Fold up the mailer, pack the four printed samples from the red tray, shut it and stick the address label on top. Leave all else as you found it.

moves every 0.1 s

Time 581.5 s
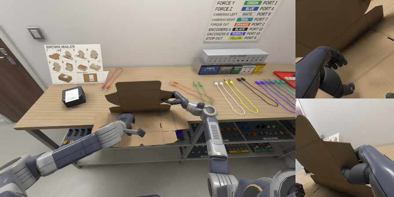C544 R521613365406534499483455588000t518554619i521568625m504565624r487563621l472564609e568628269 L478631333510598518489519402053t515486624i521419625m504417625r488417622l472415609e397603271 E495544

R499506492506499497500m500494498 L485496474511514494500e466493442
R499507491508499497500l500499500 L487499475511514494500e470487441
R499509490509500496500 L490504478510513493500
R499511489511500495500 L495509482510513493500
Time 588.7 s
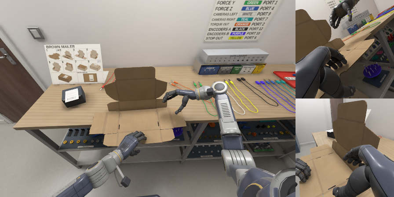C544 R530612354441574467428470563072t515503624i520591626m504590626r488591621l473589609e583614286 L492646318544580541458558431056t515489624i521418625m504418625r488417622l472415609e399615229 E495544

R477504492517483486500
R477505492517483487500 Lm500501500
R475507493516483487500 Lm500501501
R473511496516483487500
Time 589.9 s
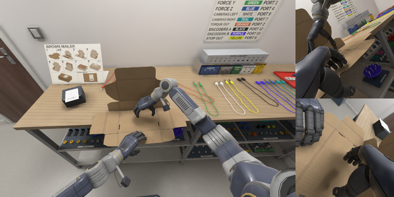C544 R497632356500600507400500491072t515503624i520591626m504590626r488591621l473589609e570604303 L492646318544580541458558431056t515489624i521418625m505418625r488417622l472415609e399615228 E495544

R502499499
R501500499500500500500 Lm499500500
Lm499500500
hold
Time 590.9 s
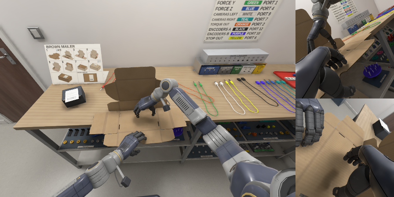C544 R497633357500600507400500491072t515503624i520591626m504590626r488591621l473589609e570604303 L492646318544580541458558431056t515489624i521418625m504417625r488417622l472415609e399615229 E495544

R494515511 L493500507500500499500m500501499
R494517511 L494499512
R496516507 L496497516
R499515503 L498493514
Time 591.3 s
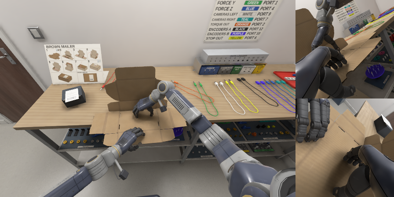C544 R495639361499600507400500491072t515503624i521590626m504590626r488591621l473589609e567604304 L490645323545580540458559431056t515489624i521418625m504418624r488417622l472415609e397613234 E495544

R501514500500500500500 L499490509m500501501
R501515499 L500484506500499500500m500500501
L500479505
R502515500t501501500 L498476507
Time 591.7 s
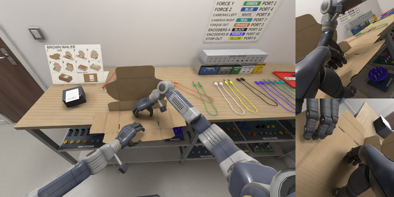C544 R494640362498600507400499491072t514502624i521589626m504590626r488591621l473589609e566604305 L489639327545580541459559430058t516491624i521418625m504418625r488417622l472415609e394611241 E495544

Ri500502499 L496473510500498500500t499497501
Rt501501500 L492473513500495500500t498495501
L487476515500493500500t497494501
Rt501502501 L484481518500492501500t497493500e496493509
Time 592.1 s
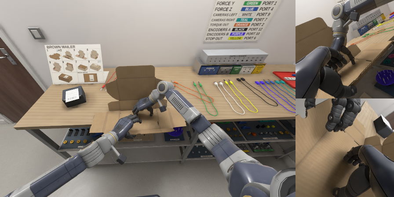C544 R494640362499600508400499491072t515503624i520590625m504590625r488591621l473589609e566604305 L485627333542580544465559427058t517491625i521418625m504418625r488417622l472415609e391607246 E495544

Ri501502501 L483485521500491501500t496494500e498495510
Rm501500500 L482490525500490501500t495494499
L482495527500491501500t494493499
L482501528500492501500t493493499
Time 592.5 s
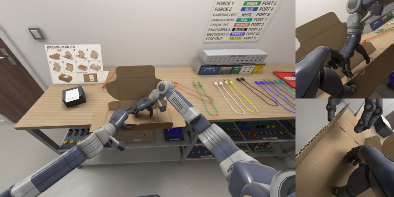C544 R494640362499600508400500491071t515504625i520591625m504591625r488591621l473589609e566604305 L478623343535580549475558423057t518490625i521418625m504418625r488417622l472415609e391607250 E495544

L484506528500492501500t493493499
Rt501500500i502501500 L489511525t492494499
L493513520501498501500
L496511514t493495499
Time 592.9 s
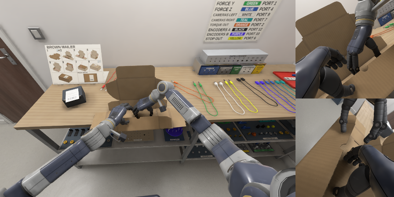C544 R494640362499600508400499491072t515504624i521591625m504590625r488591621l473589609e566604305 L474626352532580551479558421054t515487624i521418625m504418625r488417622l472415609e394609253 E495544

L498508508t494497499
L497508506t494496500
Ri502500501 L497509507
L497509508
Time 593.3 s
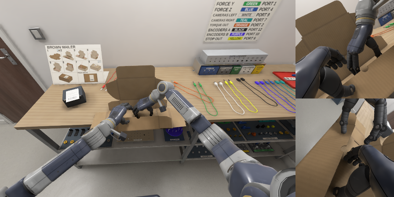C544 R494640363499600508400499491072t515504624i520591625m504590625r488591621l473589609e566604306 L474627353532580551479558421055t515488624i521418625m504418625r488417622l472415609e394609254 E495544

Rt502500501i503500501 L497510508t494497500
hold
hold
Ri502502500
Rt501506500i501499500m500498500
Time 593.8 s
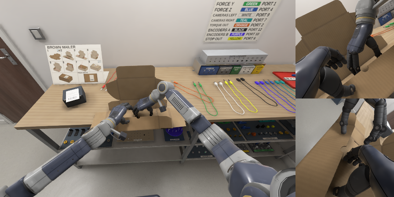C544 R494640363499600508400499492071t514504625i520590626m504590625r488591621l473589609e566604306 L474627353532580550479558421055t516488624i521418625m504418625r488417622l472415609e394609255 E495544

Rt501513500i501495500m500496500 Lt493498500
Rt502520499i501491500m500494500
Rt502518499i501492500m500497499
Rt502512500i501493501m499500500
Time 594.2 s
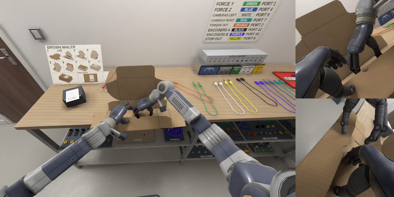C544 R495640363499600508400500491067t513507625i520591625m504585625r488591621l473589609e566604306 L474627353532580550479558421055t515488624i521418625m504418625r488417622l472415609e394609255 E495544

Rt502508500i501494500m500502500
Rt502504500i501495500m500503500 Lt493499499
Rt502503500i501496500
Rt502502500i501497500m500502500
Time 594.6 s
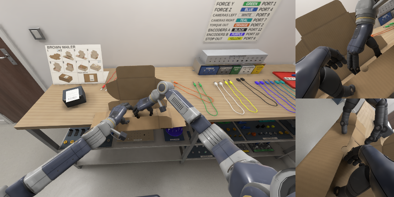C544 R494640363499600508400500491069t513505624i519590625m504588625r488591621l473589609e566604306 L474627353532580550479558421055t515488624i521418625m504418625r488417622l472415609e394609255 E495544

Rt502501501i501498501
L497510507
Rt502501501i502499501 Lt492499500
Rt502500500m500501500
Lt492499501
hold
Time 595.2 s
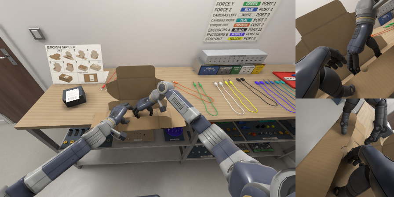C544 R494640363499600508400499491070t514505624i520590625m504590625r488591621l473590609e566604306 L474627353532580550479558421055t515488625i521418625m504418625r488417622l472415609e394609255 E495544

Lt492500500
hold
Ri501500500
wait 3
Rt502500500 L497511508t492501499
hold
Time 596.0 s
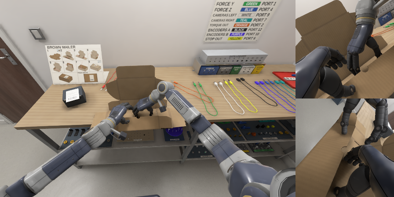C544 R494640363499600508400499491070t513505624i519590625m504590625r488591621l473590609e566604306 L474627353532580550479558421055t515488624i521418625m504418625r488417622l472415609e394609255 E495544

hold
hold
Lt492500500
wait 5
Lt491501500
hold
hold
hold
hold
L497510506
L498502498
L500493489501500500500
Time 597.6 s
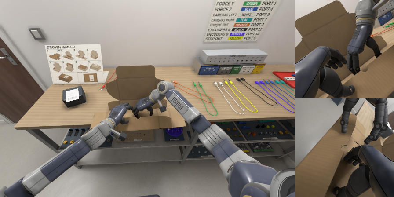C544 R494640362498600508400499491070t514504624i520590625m504590625r488591621l473590609e566604305 L474626351531580550479558421056t511489625i521418625m504418625r488417622l472415609e394609254 E495544

L503491484501502500500
L506493481501504500500t498501500
L508496483501504500500t501500500
L509498487500504500500t503500500e495494498
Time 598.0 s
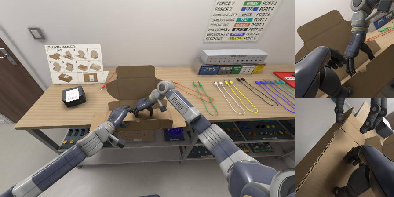C544 R494640362498600507400499491070t515504624i520590625m504590625r488591621l473590609e566604305 L477623344534580550476559423057t507490624i521418625m504418625r488417622l472415609e392608249 E495544

L509500489500505500500t505499500
L509501488500505500500t505499500
L508501482500504500500t504499500
L507499479500503500500t503499500
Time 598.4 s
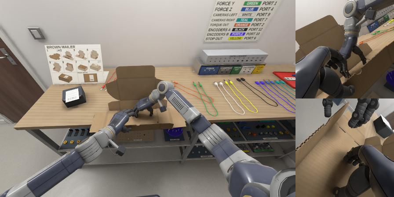C544 R494640362499600507400499491070t515504624i520590625m504590625r488591621l473590609e566604305 L481623336537580548471559425056t513489624i521418625m504418625r488417622l472415609e391606247 E495544

L505499487500502500500t502500500
L502500496
hold
hold
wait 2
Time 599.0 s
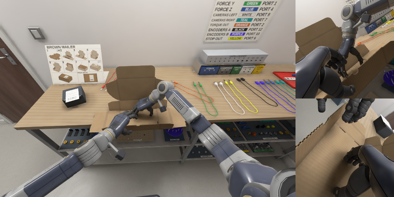C544 R494640362498600507400499491070t514504624i520590625m504590625r488591621l473590609e566604305 L481622334538580547470559425056t515489624i521418625m504418625r488417622l472415609e390606245 E495544

L500501502
hold
hold
hold
Le503504498
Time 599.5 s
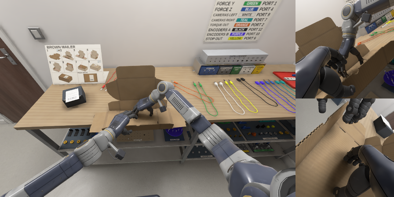C544 R494640362498600507400499491070t514504624i520590625m504590625r488591621l473590609e566604305 L481623334538580547470559425056t515489624i521418625m504418625r488417622l472415609e390606245 E495544

Le510513490
Le517520485
Le520521483
Le522520484
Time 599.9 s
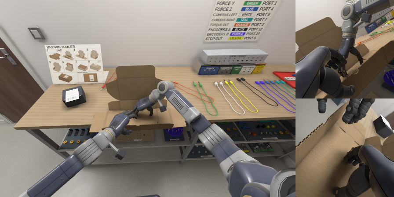C544 R494640362499600507400499491070t514504624i520590625m504590625r488591621l473590609e566604305 L481622334538580547470559425056t515489624i521418625m504418625r488417622l472415609e397613240 E495544

Le524519484
Le526518484
L500501501e528518485
R502513498 L498501501499500500500t500503500i500497500m500496500r500497500l500497500e526515487
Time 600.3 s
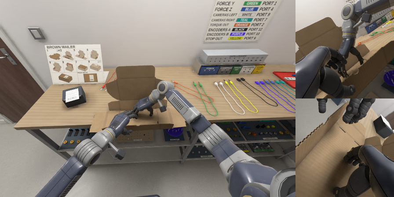C544 R494640362498600507400499491070t514504624i520590625m504590625r488591621l473590609e566604305 L481622334538580547470559425056t515489624i521418625m504418625r488417622l472415609e408622233 E495544

R502502497t501499501i501501501r500501500l499503499 L481497499495500499500t500512500i500488500m500488500r500488500l500492499e500499493
R502488496t501498501i501502501m500502501l499504499 L461491497490500498500t500519500i500481500m500480500r500482500l500487496
R501476494500503500500t500497500i501501500m500502500r500502500 L451489495488500497500t500520499m500480500r500481500l500485493
R500470491500506500500t500498500m500502500 L450487493488499497500
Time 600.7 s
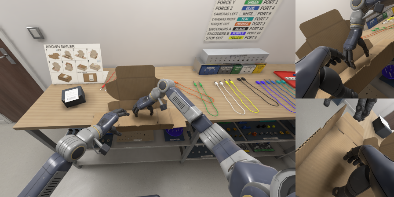C544 R495635360499600507400500493074t515502625i521591626m504591626r488592621l472593608e567603304 L467620332540584537472550418093t515507624i521399625m504399626r488399622l472402606e398614229 E495544

R501475487498512499500 L452489494488499497500i500495499r500494500
R502480486497518498500i500501500e509500497 L454491498487499497500e471464498
R503484486497522498500 L457496506487499497500e480472505
R502486485496524498500 L461501513487500496500e485479513
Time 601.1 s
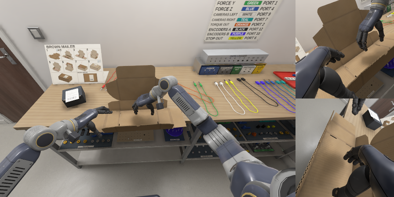C544 R496625355503600503402502518076t515501624i521592625m504592625r488593621l472594608e571604303 L446616332543588521475534409096t515512623i521394624m504394626r487393622l473398604e385599229 E495544

R501487484496525497500 L465507520487500496500e488484523
R501487484496525497500 L468512526487499497500
R501487485496525498500 L471517533487499497500
R501489485496525498500 L474520537487499497500
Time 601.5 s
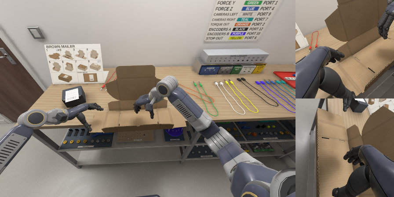C544 R496620349506600496413507549076t515501624i521593625m504592625r488593621l472594608e572605301 L433620340548588506477519405096t515512623i521394624m504394626r487393622l473398604e381593241 E495544

R501492486496525497500 L474521539487499497500e503489549
R500495487496526497500 L475521537487499497500e506487549
R500498488496526498500 L484513523492499499500
R499501488496525498500 L495504507
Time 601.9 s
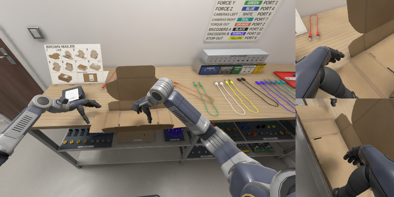C544 R496617342506599487443514581076t515501624i521593625m504592625r488593621l472594608e568606301 L422630356552584488477500403096t515512623i521394624m504394626r487393622l473398604e383589259 E495544

R499502488496525497500
R499503489496525497500
R498503490496525497500
R498504491497524497500
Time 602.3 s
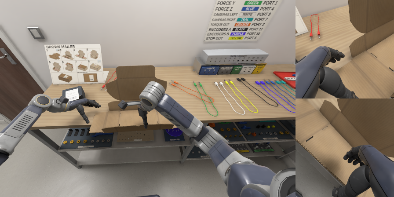C544 R495619337504598479478521595076t515501624i521593625m504592625r488593621l472594608e561606303 L422629357552585489478500402096t515512623i521394624m504394626r487393622l473398604e383589260 E495544

R499502494498515499500
R501501497499505500500 L501500499
L501499499500500500500
hold
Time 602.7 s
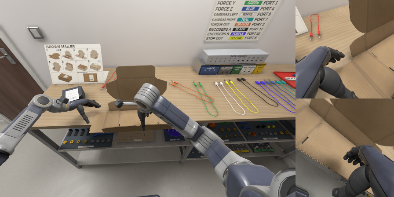C544 R495619336502597477491523597076t515501624i521593625m504592625r488593621l472594608e559607303 L422630357552585489478500402096t515512623i521394624m504394626r487393622l473398604e383589260 E495544

L501499499
hold
L501499498
R502500500 L502498497
hold
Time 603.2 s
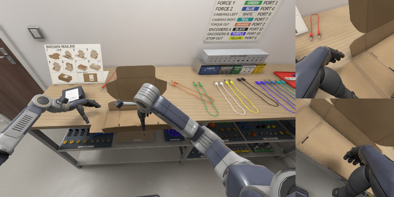C544 R495619336502597477491523597076t515501624i521593625m504592625r488593621l472594608e559607303 L422629356552585489478500402096t515512623i521394624m504394626r487393622l473398604e383589259 E495544

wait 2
Li500499500
Lt500505498i500494497m500497498r500499499
Lt499513493i500484491m500489493r500493496l499494496
Lt499519488i500479486m500482488r500485490l498487491
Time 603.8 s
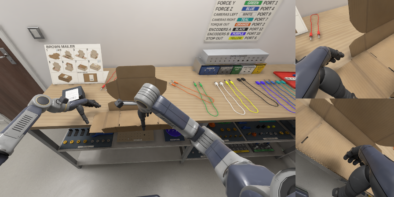C544 R495620336502597477491523597076t515501624i521593625m504592625r488593621l472594608e559607303 L422629356552585489478500402096t515515622i521393624m504392624r487393621l473398603e383589259 E495544

Lt499518487i500480484m500481486r500483488l498484487
Lt500511490r500484487l498484486
Lt501505495m500493494r500490492
Lt501502497r500494495
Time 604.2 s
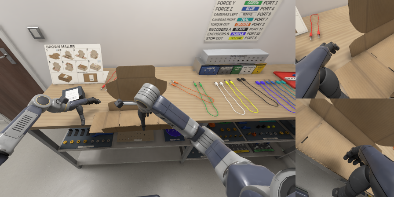C544 R495620336502597477491523597076t515501624i521593625m504592625r488593621l472594608e559607303 L422629356552585489478500402096t514535608i521371607m504371609r487372606l471380589e383589259 E495544

Ll499496495
R501504501e502499501 L504502502500501500500l499497496
R499515506500501500500e503502498 L512510510500504500500l499497496
R498525510500502500500 L519516516500506500500
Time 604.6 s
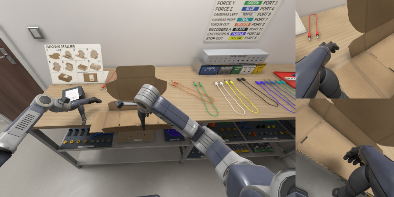C544 R494622338502597477491523597076t515501624i521593625m504592625r488593621l472594608e560607303 L424631359552585487476500403096t515536606i521371607m504370608r487369604l470377586e385589263 E495544

R499528512 L524515515500507500500
R500527511500501500500 L526510508500506501500
R500522507 L525504497500504501500
R500518504 L521500487500502500500
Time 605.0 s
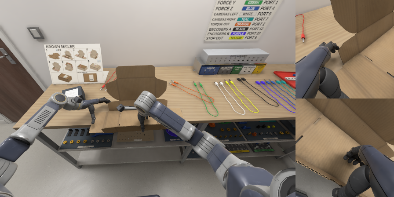C544 R493634342502597476493524597076t515501624i521593625m504592625r488593621l472594608e560610299 L434636362550585482467499406096t515536606i521371607m504370608r487369604l470376585e389591269 E495544

R500515502 L513499478e493502485
R500512501 L508499472
R501508499t500501500 L508499471
L511501472500500501500i501501501
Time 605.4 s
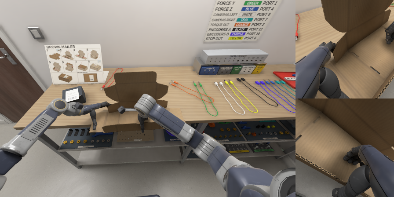C544 R493637344501598478493522597075t515501624i520590625m504591625r488593621l472594608e560612299 L439636352550585482467500406096t515536606i520370606m504370608r487369604l470376585e386593261 E495544

Rm500502500 L515500475501498505500i501501502
Rt500501500i501503500 L515499479502497506500i502501502
Ri501504500m500503501 L509499488501499504500i502502502e495495492
R501507498i501505500m500503501 Li502503502e498496499
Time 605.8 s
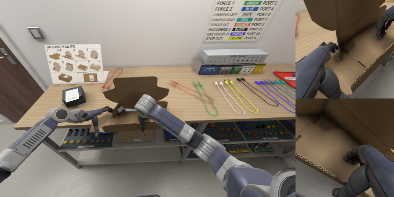C544 R493637344501598479493521598074t515501624i520590625m504591625r488593621l472594608e560612298 L443636343545588486470500405096t515536606i520369606m504370608r487369604l470376585e383593254 E495544

Rm500503501
Ri501506500m500504501
L502500499500498500500t500495505i501509507m500507506r500507506l502507507
Ri502507499 L507501497500490501500t500488510i500513511m500512510r500512510l502511511
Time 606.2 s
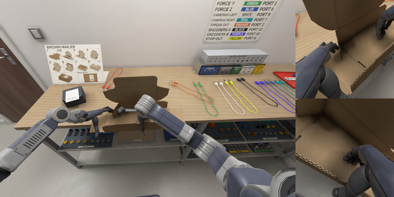C544 R493638345501598479493521598073t515501624i520589626m504591625r488593621l472594608e560612298 L444636343545588486471500404096t515535607i521371608m504371609r487371606l470378587e383593254 E495544

Ri502508499m500505500 L511502497500484502500i500513510m500512510r500512510l502512511
L513501498500482502500t500491507i500514510m500512509r500512509l500512509
Ri502508499m499506500 L511501500500483502500t500495503i501516509m500513507r500512508l500510507
Ri502508499 L509500503501487502500t500496502i501515508m500513506r500513506
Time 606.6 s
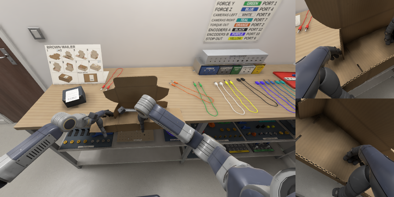C544 R493638345501598479493521598074t515501624i521590625m504591625r488593621l472594608e560612299 L448637343545589498497499400096t515523617i520386620m504387622r487386618l472397603e383593251 E495544

Ri502509499 L506499505501491501500t500496502i501511505m500513503r500513503l500503502e503503505
L502499507500495501500t500495503m500504501r500506501e501499507
L500499508i500504501m500504500r500504500
Ri502509499m499505501 L499499509500499501500t501501499r500504500l500502501
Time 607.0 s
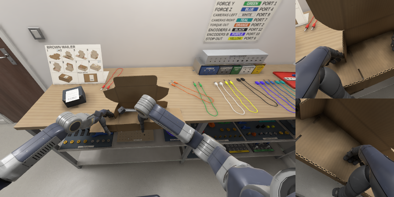C544 R493638345501598479493521598075t515502624i521591625m504592625r488593621l472594608e560612299 L449637346543590503506500400096t514517620i521397625m504397625r487398621l472400605e383594254 E495544

L499499509500499501500t501494501i500506501m500507500r500508500l500504502
Ri502510499 L500498508r500507500l500504502
L501498508
Rm500506501 L501499508500499501500t500497501i500502500m500502500r500502500
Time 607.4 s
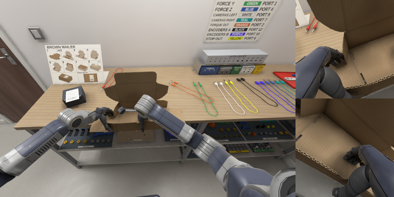C544 R493638345501598479493521598075t515502624i521592626m504592625r488593621l472594608e560612299 L448636350543590503507500400094t515512621i521403626m504404625r488406621l472405607e384593257 E495544

L502499508t500498501l500501501
Rm500505501 L504499507t500498501i500501500r500501500
L505499507t500498501i501501500m500502500r500502500
L507499506t501497501i501502500l500501500
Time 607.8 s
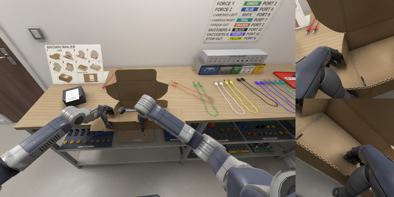C544 R493638345501598480493521598077t515502624i521594626m504593625r488593621l472594608e560612299 L449636352542591503508500400091t514511622i520404626m504405625r488407621l472406607e385593260 E495544

L509499506t502496501i501503500m500502500l500501501
Ri501505499m500503501 L513499505t502494502i500504500m500503500r500502500
Rt500499500i501503499 L516500504t503493502i500504500l500501501
Ri501501499m501501501 L519500503t504492503i500505501m500503500r500502500l500502501
